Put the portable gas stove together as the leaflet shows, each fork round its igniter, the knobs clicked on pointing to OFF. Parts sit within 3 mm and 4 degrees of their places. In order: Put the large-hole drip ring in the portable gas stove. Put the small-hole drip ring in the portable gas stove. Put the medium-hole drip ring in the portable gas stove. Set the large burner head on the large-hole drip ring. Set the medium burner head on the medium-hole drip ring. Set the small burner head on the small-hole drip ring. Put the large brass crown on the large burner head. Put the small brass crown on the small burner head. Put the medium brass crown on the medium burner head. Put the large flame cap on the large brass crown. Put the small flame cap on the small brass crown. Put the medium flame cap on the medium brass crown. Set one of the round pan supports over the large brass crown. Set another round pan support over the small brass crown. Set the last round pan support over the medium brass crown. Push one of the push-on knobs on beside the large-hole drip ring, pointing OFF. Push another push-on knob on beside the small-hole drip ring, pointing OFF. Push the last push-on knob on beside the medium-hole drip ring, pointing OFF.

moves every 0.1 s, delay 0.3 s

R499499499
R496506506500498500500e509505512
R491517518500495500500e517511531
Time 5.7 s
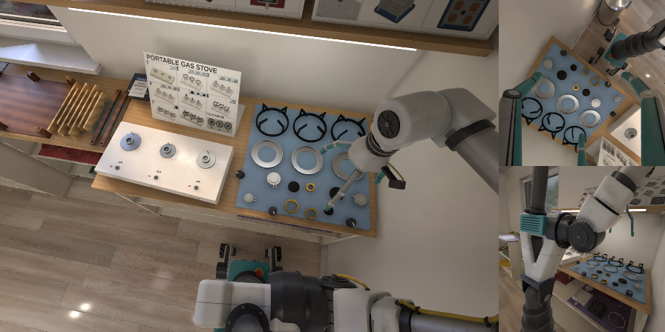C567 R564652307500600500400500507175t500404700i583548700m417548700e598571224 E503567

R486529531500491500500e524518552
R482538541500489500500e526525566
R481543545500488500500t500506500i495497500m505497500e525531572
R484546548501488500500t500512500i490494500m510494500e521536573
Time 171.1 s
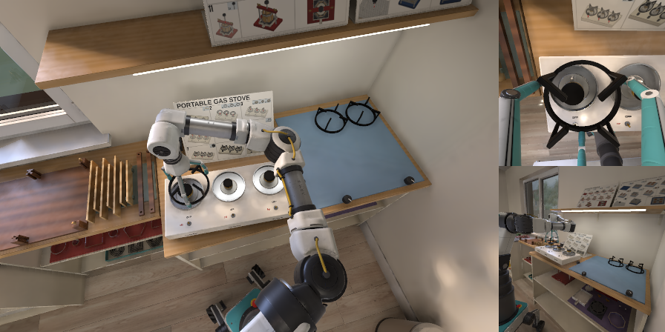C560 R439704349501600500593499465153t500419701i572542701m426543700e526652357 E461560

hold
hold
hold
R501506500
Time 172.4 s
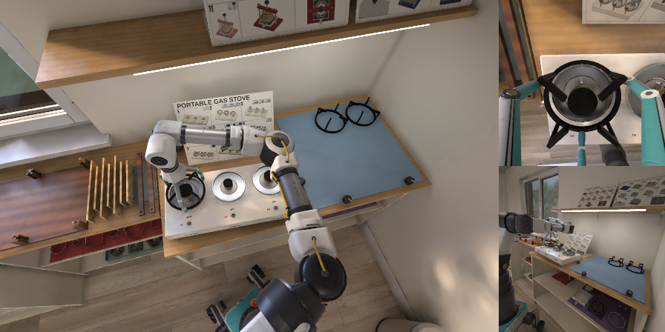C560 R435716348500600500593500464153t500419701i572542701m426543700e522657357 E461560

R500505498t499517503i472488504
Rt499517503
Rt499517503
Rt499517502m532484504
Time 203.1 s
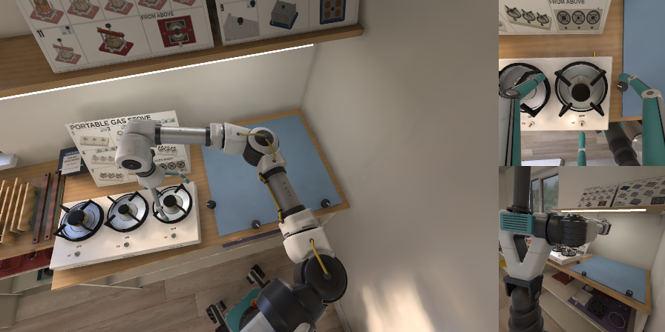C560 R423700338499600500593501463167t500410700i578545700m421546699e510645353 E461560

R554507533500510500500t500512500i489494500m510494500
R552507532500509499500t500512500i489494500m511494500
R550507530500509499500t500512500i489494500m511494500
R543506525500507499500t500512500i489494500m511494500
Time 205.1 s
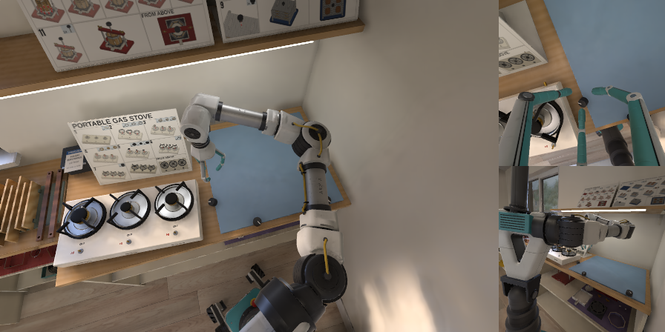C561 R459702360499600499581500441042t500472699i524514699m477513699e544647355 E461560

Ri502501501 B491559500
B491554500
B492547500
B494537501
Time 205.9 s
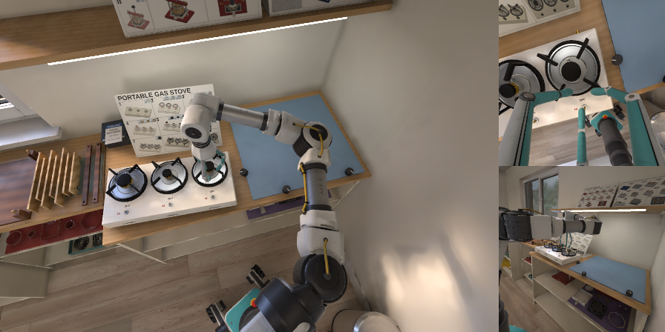C560 R463702364500600500581500441043t500472699i525514700m475514699e551647360 E461560

hold
hold
hold
hold
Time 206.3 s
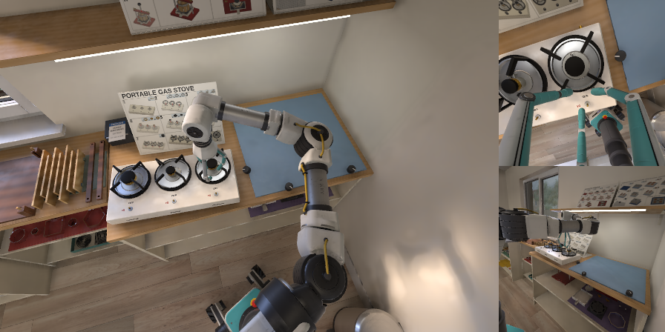C560 R463702364500600500581500441043t500472699i525514700m475514699e551647359 E461560

hold
hold
hold
R508499503502502497500
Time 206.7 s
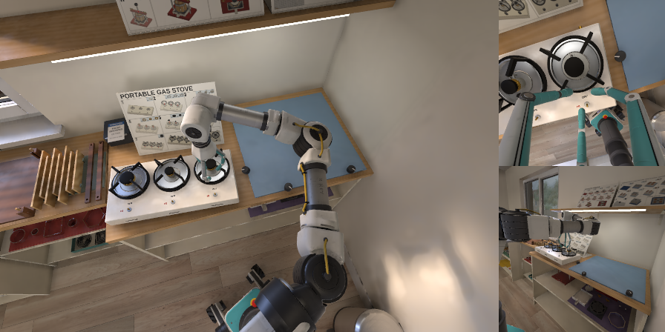C560 R461702362500600500581500441043t500472699i525514700m475514699e549647358 E461560

R516499509504504493500
R530499517504507491500
R540499524504509490500e519488497
R549500529504510490500e524487496
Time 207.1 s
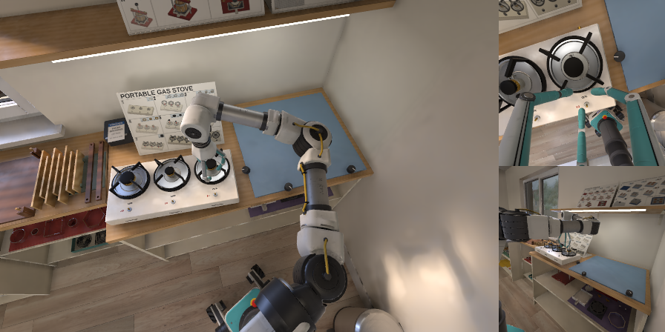C560 R463702363501600501580499440043t500472699i525514700m475514699e549647358 E461560

R551502531504511489500e525485495
R550512530504511489500e524491495
R545524528503510490500e521499496
R535538521502508493500
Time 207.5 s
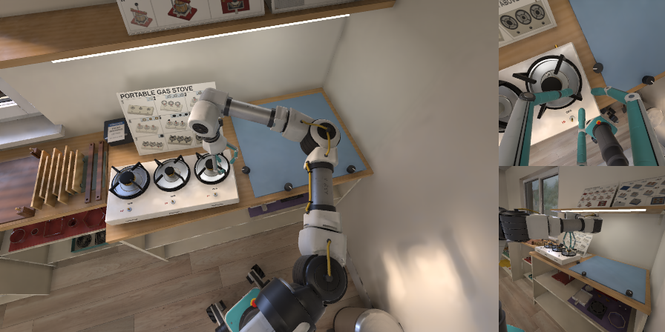C560 R475702370511599504574494433043t500472699i525514700m475514699e554644357 E461560

R523548513501505496500
R512547506
R505539501
R502524499
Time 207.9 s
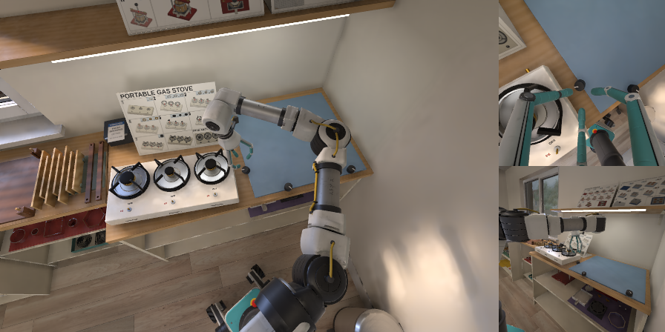C560 R492711381524597505564488424043t500472699i525514700m475514699e561642356 E461560

hold
hold
hold
hold
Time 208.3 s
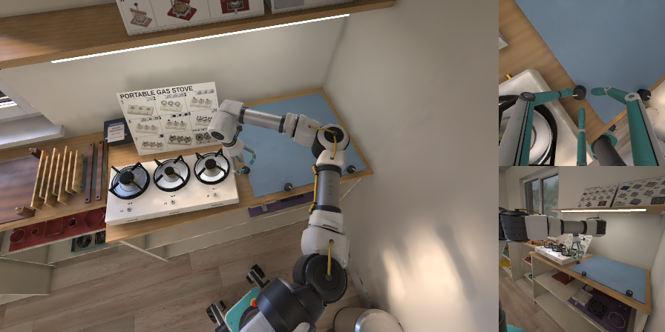C560 R495724382525597505563488423043t500472699i525514700m475514699e563648356 E461560

R497506498502499499500
R495515497503499498500
R496522497503498498500
R500523498
R504519500
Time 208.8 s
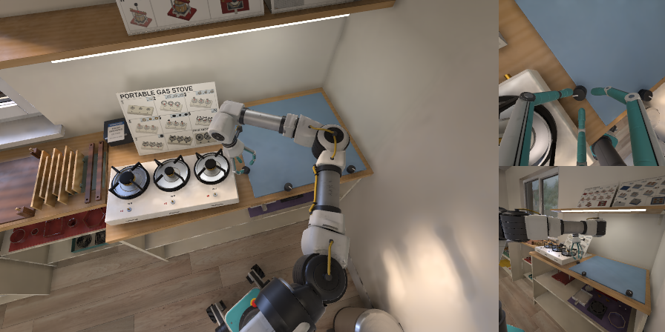C560 R494725382525597505563488423043t500472699i525514700m475514699e563648356 E461560

R506514500
R504509500
hold
R501500499
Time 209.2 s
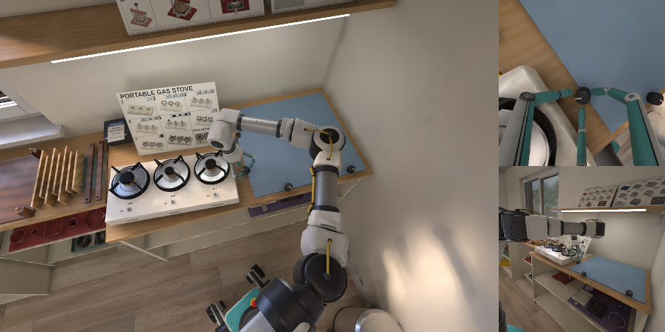C560 R494733382527596508564489424043t500472699i525514700m475514699e561651356 E461560

Rt500502501i497499500m501499501
Rt500507501i492496500m506497501
Rt500502500i498499500m501500500
Rt500507498i491495498m509495498
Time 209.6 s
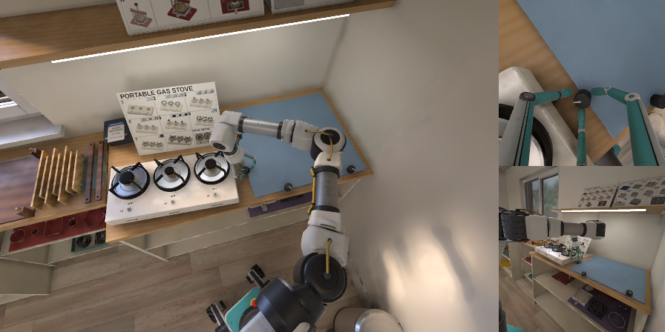C560 R495735382526596508564489424043t500472699i525514700m475514699e562652356 E461560

Rt500513496i483490494m518490494
Rt500521493i474485489m527485490
Rt500520493i474485489m526485490
hold
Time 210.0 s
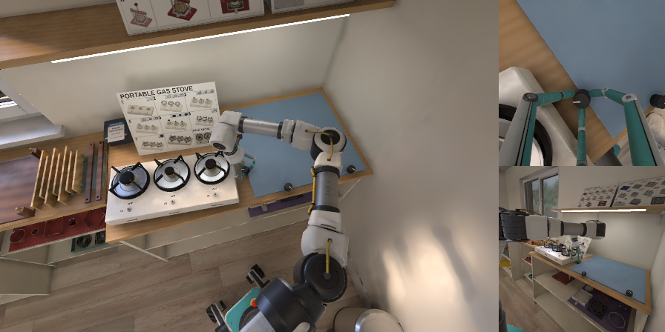C560 R495735382526596508564489424032t500478699i519511699m479512699e562652356 E461560

Rt500518494
Ri475484489
hold
hold
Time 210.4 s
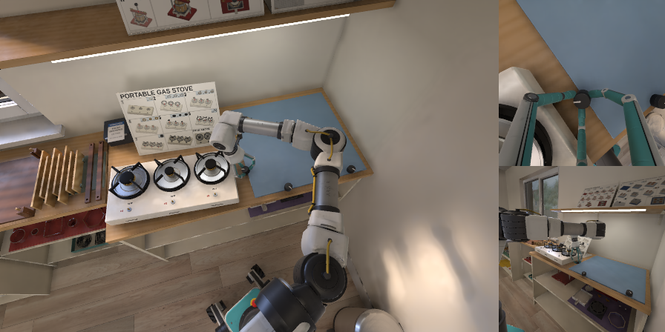C560 R495735382526596508564489424029t500480698i517511699m481511699e562652356 E461560

R500487498
R500473498500501501500
R500454499500505503500e506485498
R499442498500509504500e507479497
R492435496500513505500
R483436491500515506500i476483490m526487490
R468445485500517506500
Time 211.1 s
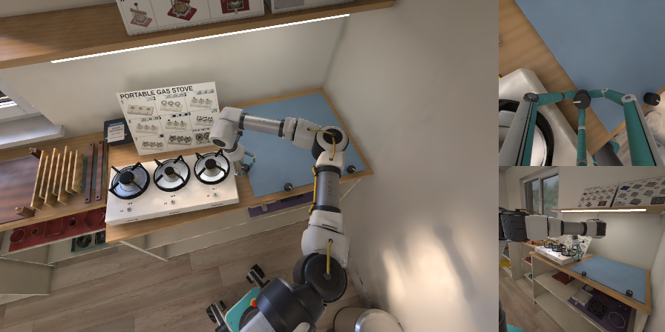C560 R495728382525596508563490423029t500480698i517511699m481511699e564650356 E461560

R456455480500517506500
R446470475500517506500
R441481472501517506500i474484489m524485490
R438492471501517507500
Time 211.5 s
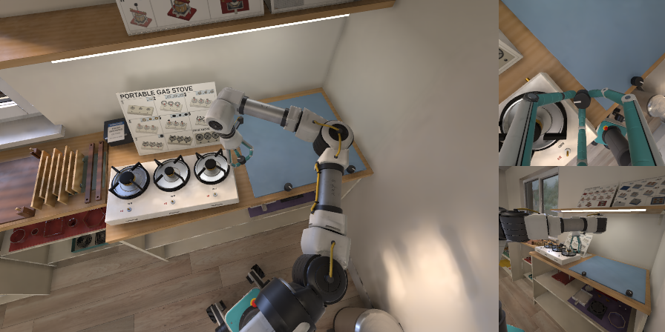C560 R490707380519598504550494414029t500480698i518510699m482512699e562642355 E461560

R437497470502517507500e456497502
R437500471502516507500e456496500
R437500470503516506500
R437500470503516506500
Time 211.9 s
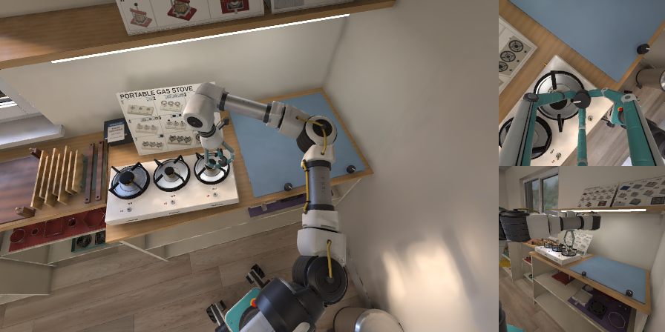C560 R470700372513599502532497405028t500480698i518510699m482511699e548639357 E461560

R437500470503516507500
R437500470503516507500
R437500470504516506500
R436501469504516506500
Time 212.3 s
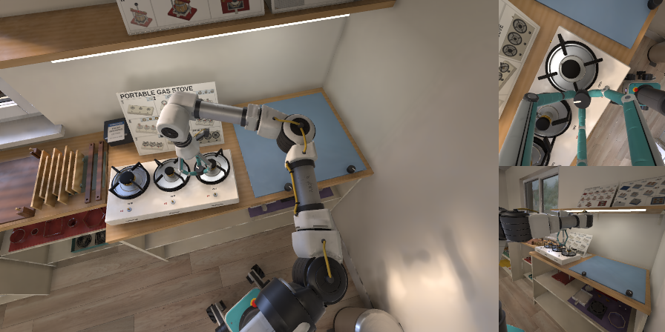C560 R448700362506600503513502401028t500480698i518510699m482511699e532638357 E461560

R436501469504516506500
R437501469504516506500
R437502470505517506500
R437504470505517505500
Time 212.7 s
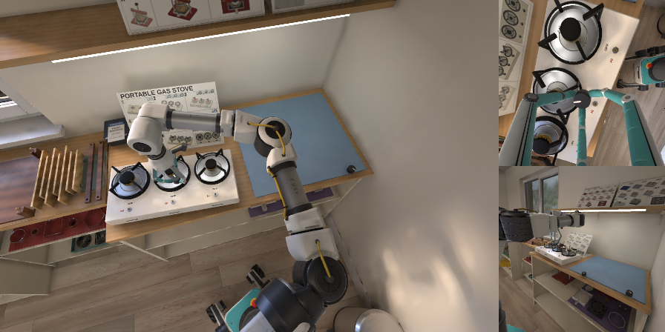C560 R426700353501600506494506400028t500480698i518510699m482511699e514637353 E461560

R437507470505517505500
R437511470504516503500
R439515471503516502500
R446517475502514501500
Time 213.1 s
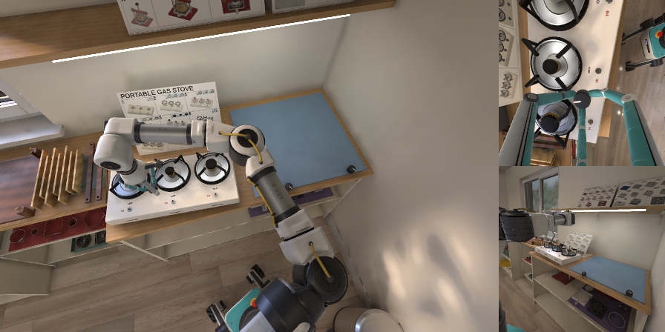C560 R405702344497599511474510404028t500480698i518510699m482511699e495636345 E461560

R456516479501512501500
R473510486
R487504493501504502500
R497500498
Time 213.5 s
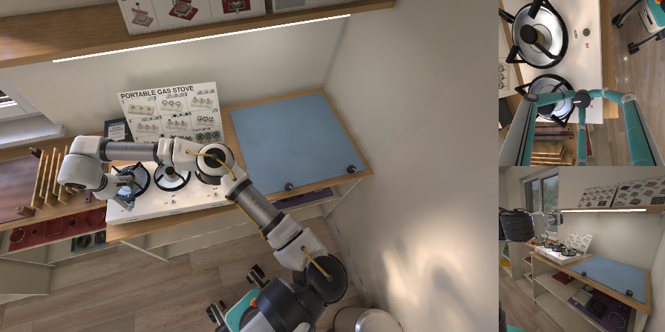C560 R386706336497599515458512410028t500480698i518510699m482511699e475639331 E461560

hold
Rt500517495i473484489
hold
R502503499
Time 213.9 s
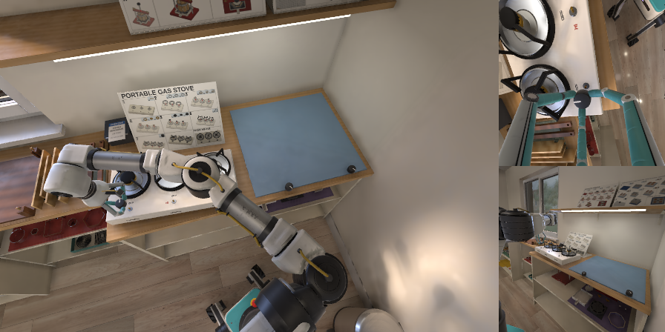C560 R377709333497599516449512415028t500480698i518510699m482511699e469641324 E461560

R505510498499501499500
R507517498498501498500
R506521498498501498500
R504520498499501498500
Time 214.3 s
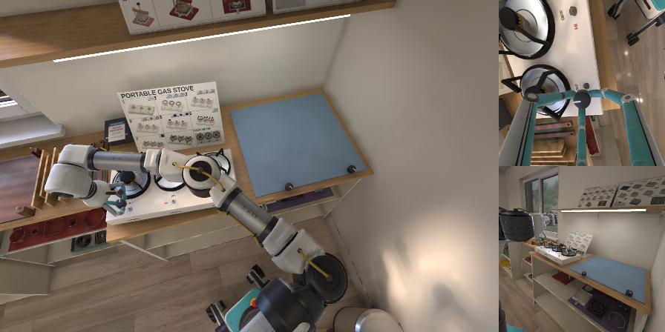C560 R377710333497599516449512415028t500480698i518510699m481511699e469641325 E461560

R502516498
R501512498
R501510498
R500511499
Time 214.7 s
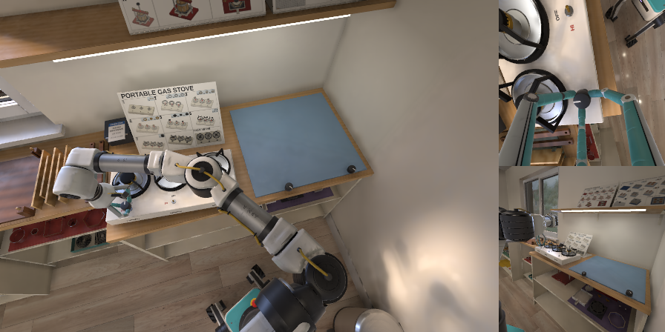C560 R379716333499599514449512415028t500480698i518510699m481511699e470644326 E461560

R500509499
R500508499
R500510499
R500510499i474485489m525488491
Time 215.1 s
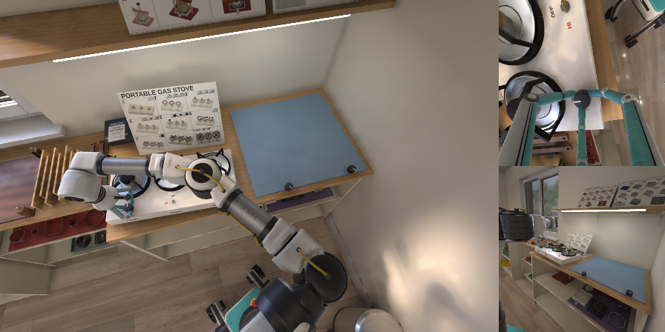C560 R380721332500599514448512415028t500480698i518510699m482511699e469647326 E461560

hold
R500507500
R500503500
R500499500t500519494i475486490m524487491
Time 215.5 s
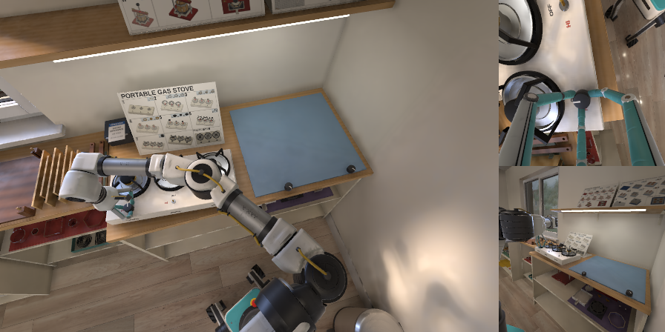C560 R379721333499599514448512415028t500479698i518510699m482510698e468648327 E461560

R500495500
R501493499
hold
hold
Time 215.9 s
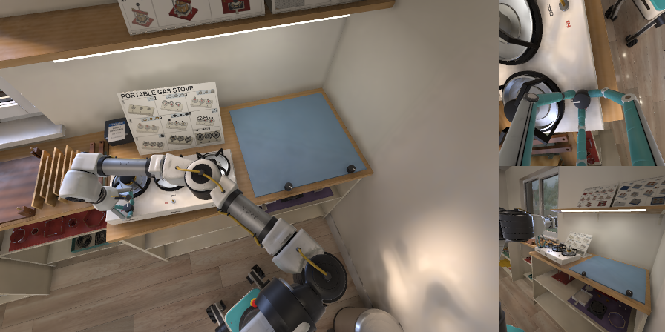C560 R379721333500599514448512415028t500480698i518510698m482510698e469647326 E461560

Ri474484489m525485489
hold
hold
R500497499
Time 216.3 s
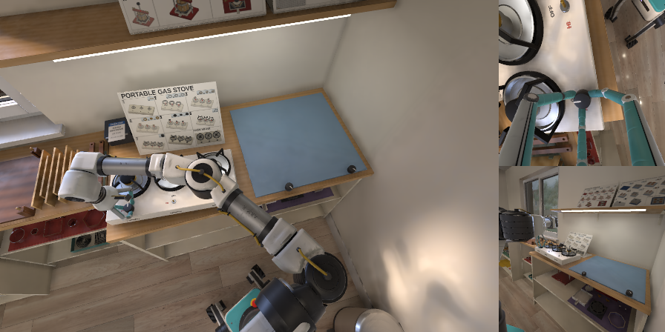C560 R380721332500599514448512415029t500480698i518511699m482511699e470647326 E461560

R500499499t500513496i480488493m518488493
Rt500504499i493496498m506496498
Rt500499500i501500500m499500500
Rt500499500i501500500m499501500
Rt500498500i501500500m498501500
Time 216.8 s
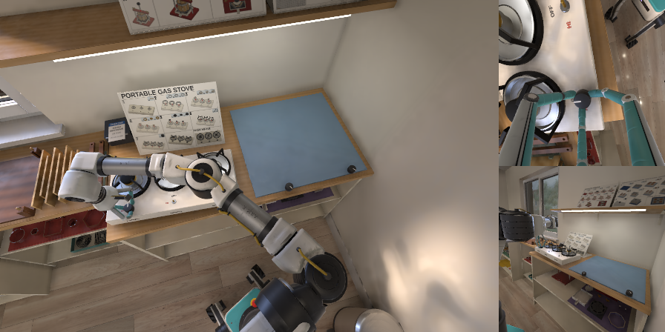C560 R380721332500599514448512415029t500480698i518511699m482511699e470647326 E461560

Rt500498500i501501500m498501500
Rt500497500i502501500m497501500
Ri502501499
Rt500498500
Rt500498501i502501500m499500500
R500498498t500497501m499500500
R500487498
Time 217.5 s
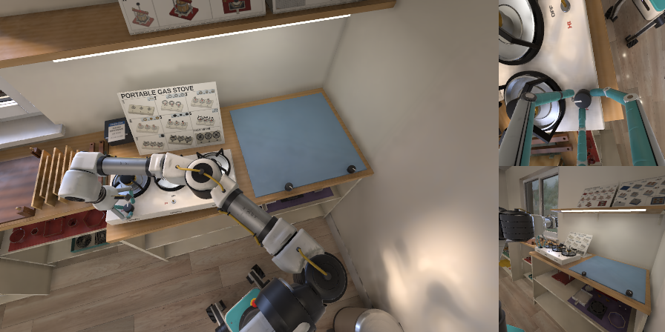C560 R380721333500599514448512415039t500475698i522513699m477514699e469647326 E461560

R503475499499500500500m499500500
R516466502
R532465507498500500500
R550472512498500500500
R561481514
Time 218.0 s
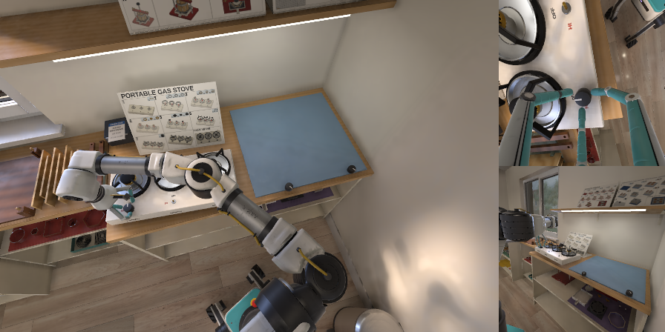C560 R380717332500599514448512415042t500472699i524514699m476514699e470645326 E461560

R567489515498500499500
R569491515498500499500
R569492515497500499500
R569492515e564497530
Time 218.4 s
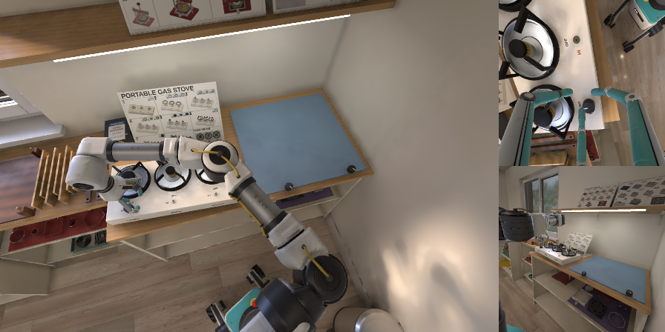C560 R394708336499599512448510415043t500472699i524514699m476514699e483639338 E461560

R568493515497500499500e564497525
R568493515e565500521
R568493514e565502517
R568493514498500499500e566503513
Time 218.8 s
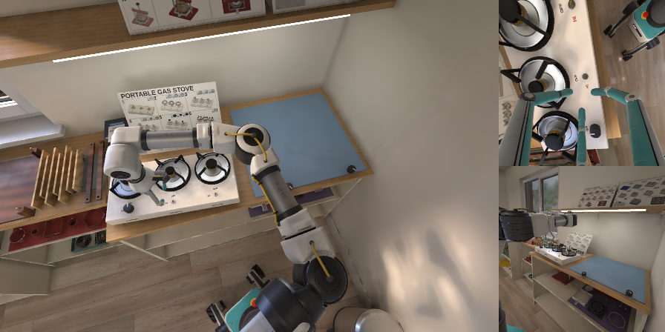C560 R417705341499599510449508415043t500472699i524514699m476514699e505638350 E461560

R568494515498500499500
R568495515498500499500
R568496515498500498500
R568498515498500498500
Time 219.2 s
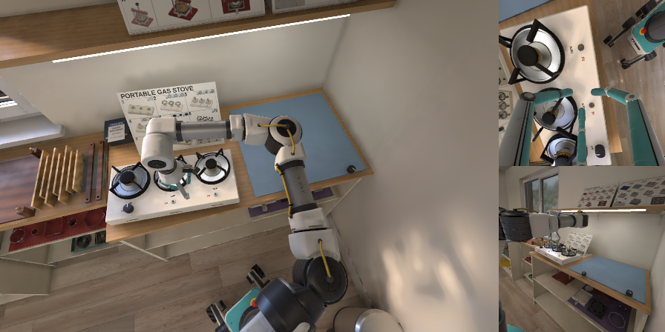C560 R437703345499600509449507415043t500472699i524514699m476514699e528638357 E461560

R568501515498500499500
R568505515498500499500
R568509514498500499500
R567513514498500499500
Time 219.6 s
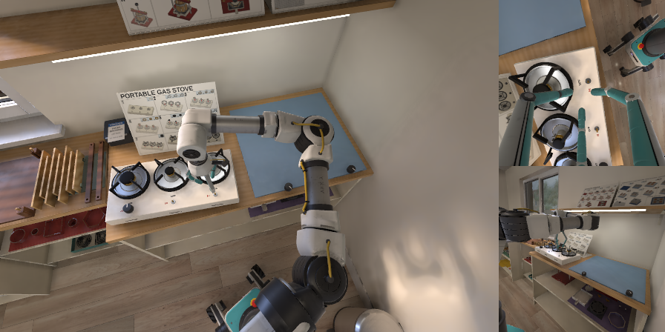C560 R460702351499600506449505414043t500472699i524514699m476514699e551640357 E461560

R566516514498500499500
R565519514498500499500
R564521513
R564522512498500499500
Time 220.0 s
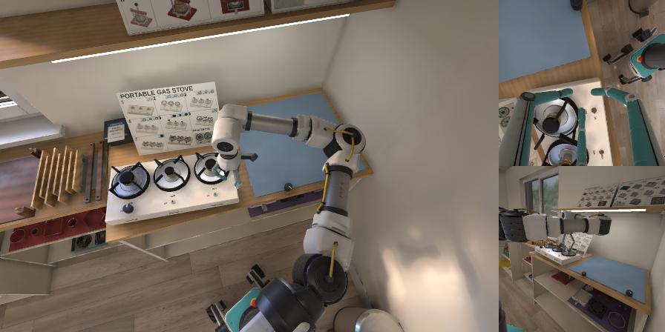C560 R486705356499600504449503414043t500472699i524514699m476514699e574645352 E461560

R565523509
R565523506498500500500
R565523501
R564523497
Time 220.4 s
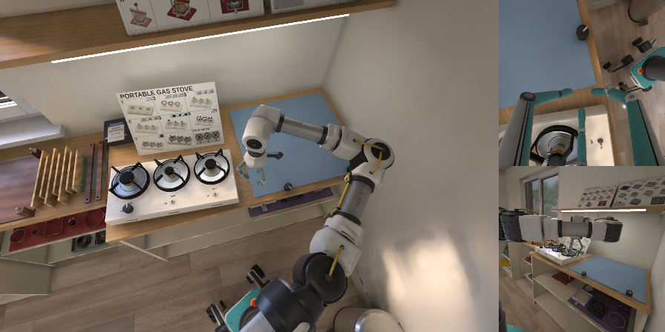C560 R508712361500600502449501414043t500472699i524514699m476514699e595650342 E461560

R558520493e541508454
R548516492e532508461
R530510494
hold
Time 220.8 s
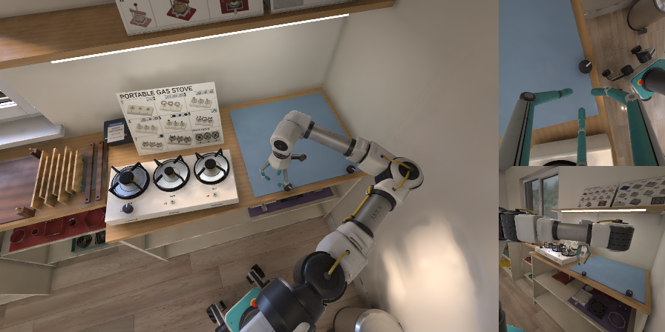C560 R527720362499600500449499414043t500472699i524514699m476514699e612654326 E461560

hold
hold
hold
R500510497
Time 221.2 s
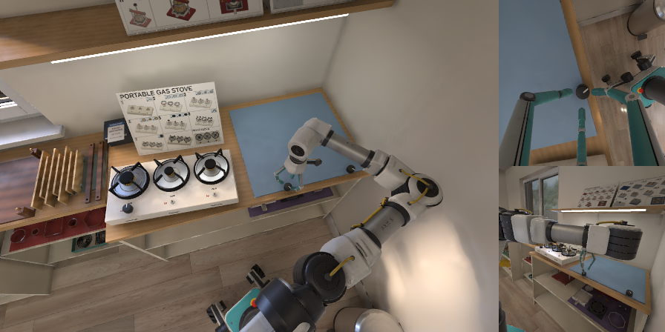C560 R542725361499600500449499414043t500472699i524514699m476514699e620656316 E461560

R500521497501500499500
R500528497
R500525498
R500516498
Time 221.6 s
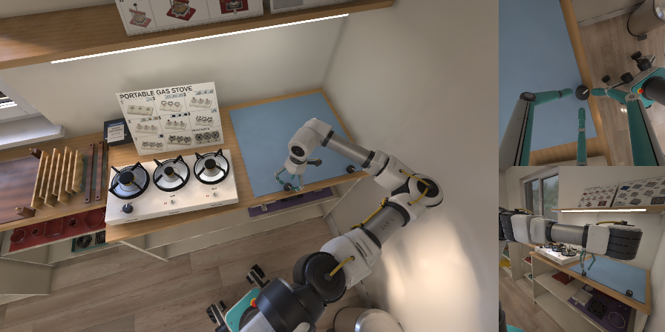C560 R543726361499600500449500414043t500472699i524514699m476514699e620656316 E461560

hold
hold
Rt500502500i498499500m502499500
Rt500508500i493496500m507496500
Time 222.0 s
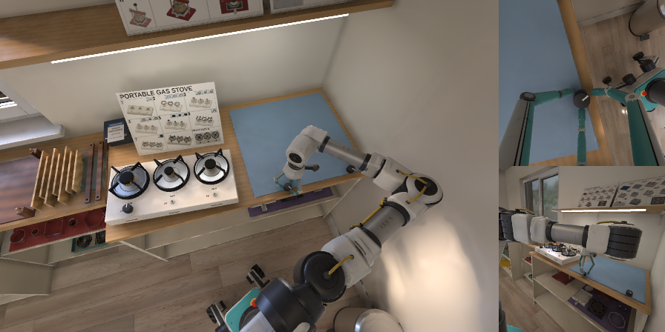C560 R543735360501600500449501414043t500472699i524514699m476514699e620656316 E461560

Rt500502500i498499500m502499500
Rt500508498i490494497m510494497
Rt500502499i497498499m503499499
Rt500510498i488493497m512493497
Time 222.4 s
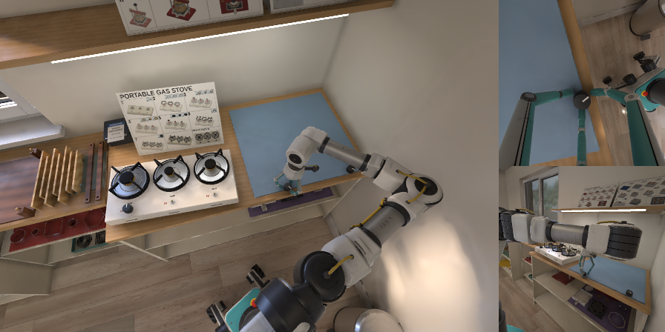C560 R543736360500600500449501414037t500475699i522513699m478513699e620656316 E461560

Rt500517495i479488493m521488493
Rt500521493i475485490m525485490
hold
hold
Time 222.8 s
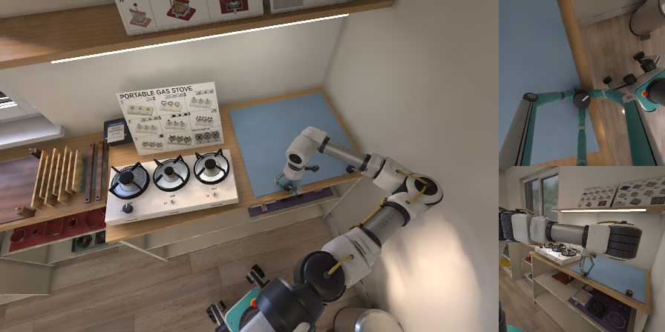C560 R543736360500600500449501414030t500478699i519511699m481511699e620656316 E461560

R499490498500498500500t500519494i477484490
R498481498500496500500
R494474498500490500500
R489473497500484500500
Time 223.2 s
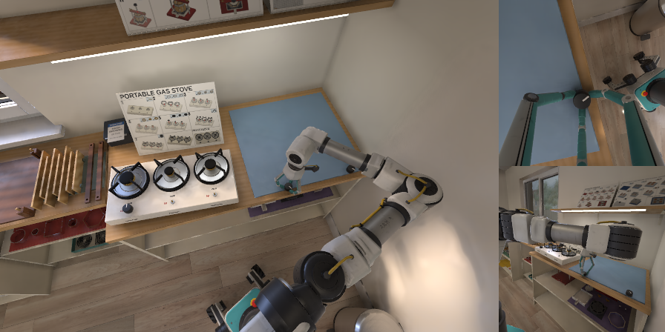C560 R543736360500600500449501414028t500480698i517511699m482511699e620656316 E461560

R480477495500480500500
R472482493500478499500
R466487492500477499500
R463490492499477500500
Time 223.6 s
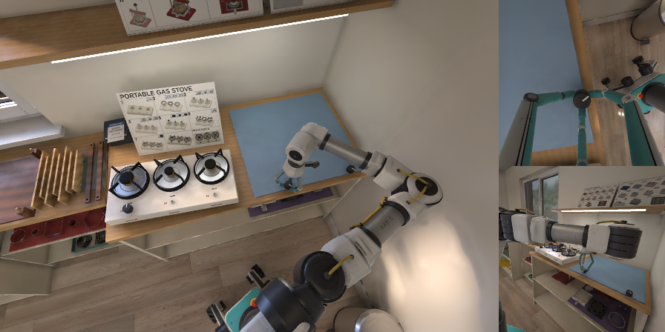C560 R541729360500600500457500410028t500480698i517511699m482511699e619655317 E461560

R463491492499477500500
R462491492500478500500
R462491492500478500500
R462491491500478501500
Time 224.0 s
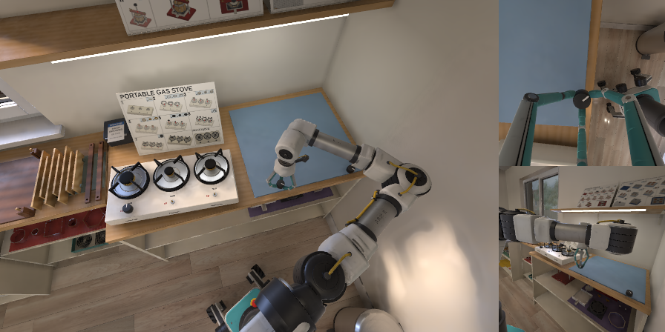C560 R531724358501600500483500401028t500480698i517511699m482511699e613654325 E461560

R463491491500477501500e472494523
R462491491500477501500e471493522
R462491491500478500500e470492522
R462491491500478500500
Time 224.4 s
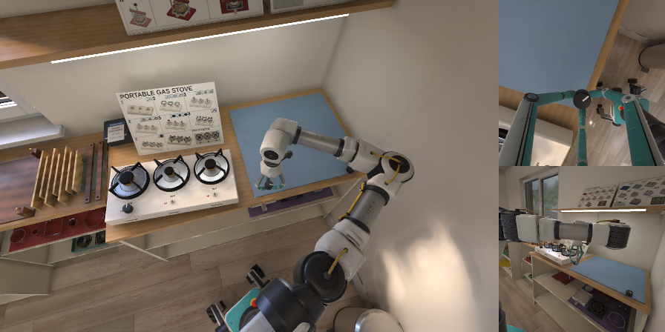C560 R518722356501600500509500400028t500480698i517511699m482511699e604653334 E461560

R463491492500478500500i477483490m524484490
R463492492500477500500
R462492491500477501500
R462492491500477501500
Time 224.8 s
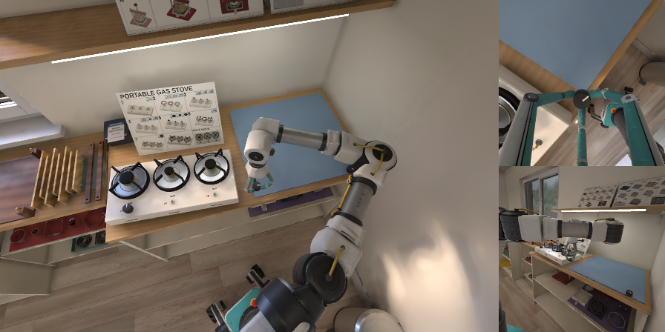C560 R505719353501600500535500406028t500480698i517511699m482511699e593651343 E461560

R462492491500478501500
R462493491500478500500
R462494491500478500500
R462494491501478500500e463495511
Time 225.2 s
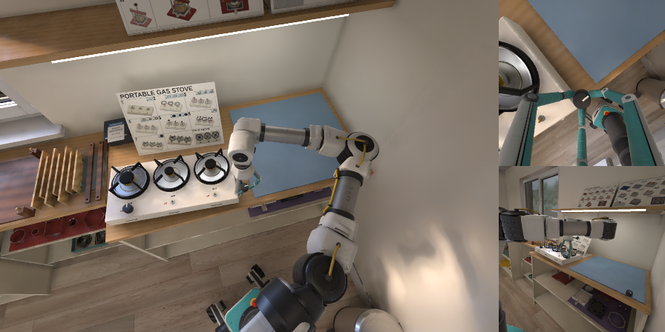C560 R493717351500600500559500419028t500480698i517511699m483511699e581649350 E461560

R462494491501478501500e464494509
R462494491500477501500e464495508
R462495492500477501500e464495506
R462496492500477500500e462496505
